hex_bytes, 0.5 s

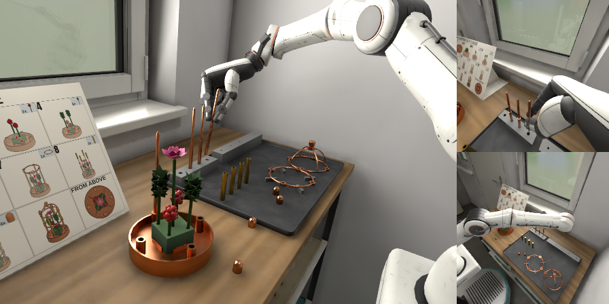R -24 242 896, -14 87 -48, -96 0 28, 0, tips 20 48 177, 25 70 177, 9 62 92, -14 59 82, -31 59 74. Base. Camera 412, 4 36 93, 99 -11 0

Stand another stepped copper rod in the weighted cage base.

84D7C47D88088007F5FFF81180C7FA8008008008008187ED8048157F17F880C7F9800800800
